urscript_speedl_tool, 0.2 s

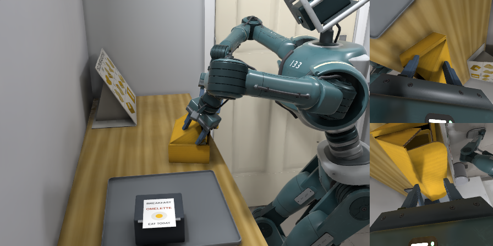R 81 471 1303, -22 88 -41, 97 22 -6, 60. L 18 518 1182, -38 87 32, -62 -50 60, 60. Base. Camera 1425, -1 38 93, 100 1 0

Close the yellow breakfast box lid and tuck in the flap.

speedl(in_tool([0.025, 0.018, 0.055, 0.41, -0.01, -0.19]), a=5) # right
rq_move(117) # right
speedl(in_tool([0.031, -0.008, -0.031, 0.08, -0.04, -0.10]), a=5) # left
rq_move(208) # left
set_base([0.000, 0.000, 0.00])
